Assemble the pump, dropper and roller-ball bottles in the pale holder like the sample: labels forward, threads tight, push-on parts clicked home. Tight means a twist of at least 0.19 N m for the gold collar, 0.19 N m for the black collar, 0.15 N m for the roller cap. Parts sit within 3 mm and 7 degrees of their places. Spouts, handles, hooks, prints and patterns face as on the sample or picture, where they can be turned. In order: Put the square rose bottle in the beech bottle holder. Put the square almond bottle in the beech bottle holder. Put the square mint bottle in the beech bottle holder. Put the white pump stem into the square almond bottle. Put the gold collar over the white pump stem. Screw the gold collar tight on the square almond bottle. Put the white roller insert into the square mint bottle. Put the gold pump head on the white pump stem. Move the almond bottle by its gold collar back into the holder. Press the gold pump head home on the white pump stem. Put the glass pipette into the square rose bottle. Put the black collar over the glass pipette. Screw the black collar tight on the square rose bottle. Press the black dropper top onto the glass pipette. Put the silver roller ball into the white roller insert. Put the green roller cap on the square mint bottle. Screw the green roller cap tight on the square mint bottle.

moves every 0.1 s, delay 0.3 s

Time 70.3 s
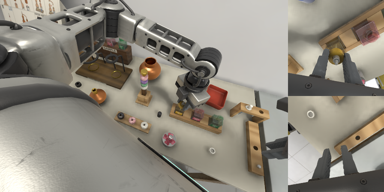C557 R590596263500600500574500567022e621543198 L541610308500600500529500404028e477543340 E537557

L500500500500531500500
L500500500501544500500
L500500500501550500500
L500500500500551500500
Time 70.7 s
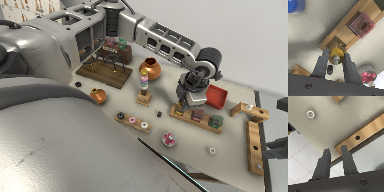C557 R590596263500600500574500567022e621543197 L541610308500600500498500400028e478542340 E537557

L500500501500551500500
L500500500500549500500
L500500500501538500500e503493500
L500500500501525500500
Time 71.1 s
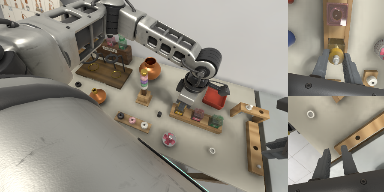C557 R590596263500600500574500567022e621543197 L541610307500600500430500429028e478540340 E537557

L500500500500518500500
L500500501500517500500
L500500501500517500500
L500500500500519500500
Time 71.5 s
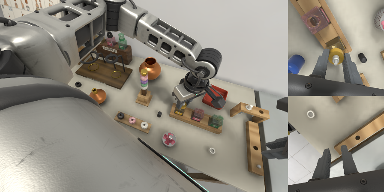C557 R590596263500600500574500567022e621543198 L541610307500600500406500465028e479538340 E537557

L500500500500531500500
L500500500500542500500
L500500500500536500500
L500500499500525500500
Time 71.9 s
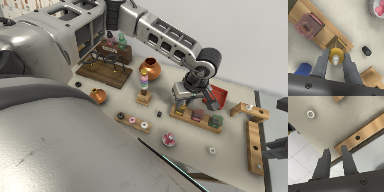C557 R590596263500600500574500567022e621543197 L541610308500600500400500499028e479537340 E537557

L500500500500489500500
hold
hold
hold
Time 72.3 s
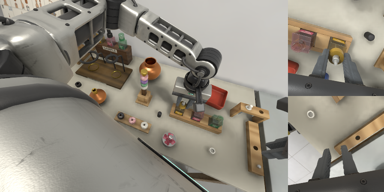C557 R590596263500600500574500567022e621543198 L541610308500600500403500524029e479537340 E537557

hold
L500500500500520500500
L500500500500542500500
L500500500500551500500
L500500500500548500500
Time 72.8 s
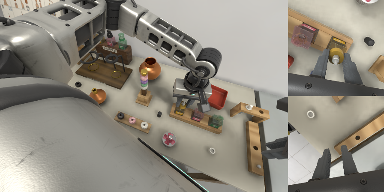C557 R590596263500600500574500567022e621543197 L541610308500600500407500537029e479537340 E537557

L499500500500530500500
L500500500500512500500
hold
hold
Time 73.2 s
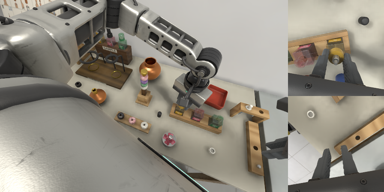C557 R590596263500600500574500567022e621543198 L541610308500600499440500580029e479535340 E537557

L500500501500514500500
L500500501500526500500
L499500500500519500500
hold
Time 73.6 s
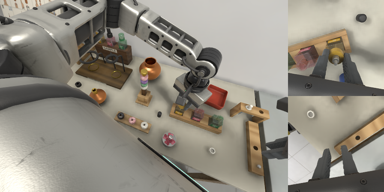C557 R590596263500600500574500567022e621543198 L541610308500600499452501588028e480535340 E537557

L499500500500502500500
hold
hold
L499500500500501500511
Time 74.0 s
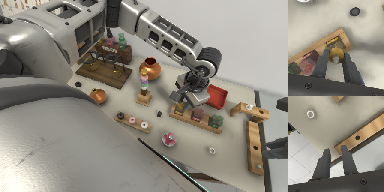C557 R590596263500600500574500567022e621543198 L541610308500600499461501592028e480535340 E537557

hold
hold
hold
L500498500
L499488501500498500500
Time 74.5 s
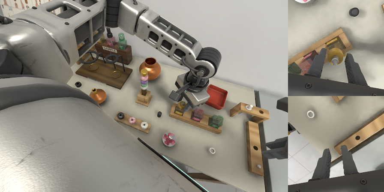C557 R590596263500600500574500567022e621543197 L541610308500600499462501592039e479535340 E537557

R499501500 L496477503500493500500e495483502
R491508501 L487467509500482501500e484478504
R482518503500500500520 L477461516499470502500
R473528505 L470460520498465502500
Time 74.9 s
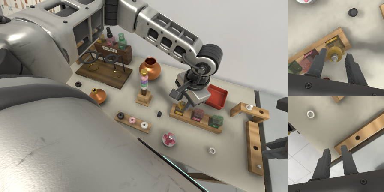C557 R590596263500600500574500567022e621543198 L539603309500600499455501589039e478532341 E537557

R467535506 L468461521498464502500
R464538506 L468462521499464501500
R465536506 L468463521499464501500
R471526505 L466464522498464501500
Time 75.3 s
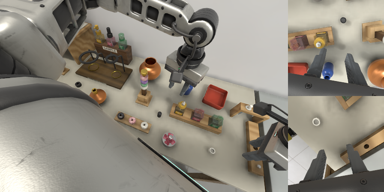C557 R577610265500600499574500567042e619550205 L527586317499600497416501554039e462523343 E537557

R479516504 L464467522498464501500
R488508502 L460471522498465501500e453493487
L457476521498465501500e450496483
L454483520498464500500
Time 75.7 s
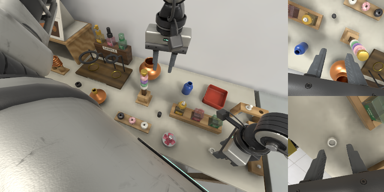C557 R567619267500600500574500567042e615559214 L514572326500600494400501509039e442518340 E537557

L451490519498464500500
L449497517498464500500
L449503515498464500500
L449509514499465499500
